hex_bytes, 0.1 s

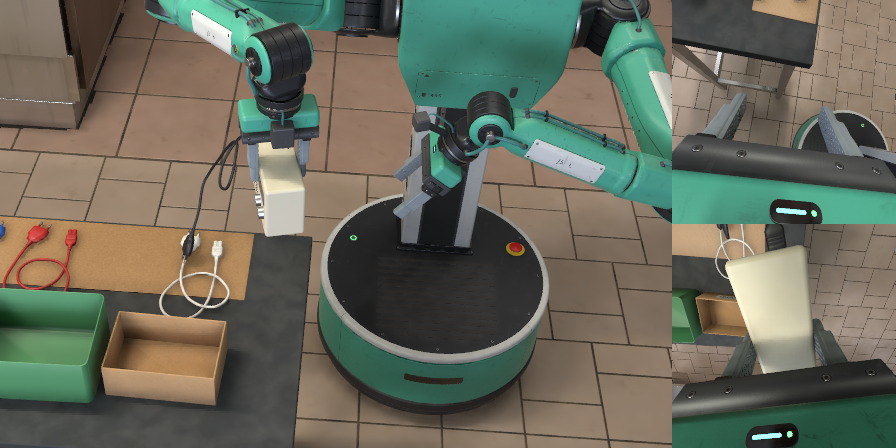R -37 982 1130, 0 100 1, 98 0 20, 60. L 172 1141 1266, -59 80 3, 4 0 100, 84. Camera 1336, 4 69 72, 100 -5 0

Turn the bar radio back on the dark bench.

76A7FF8CA8007FA9818BD7FC8047FA8008008003CD
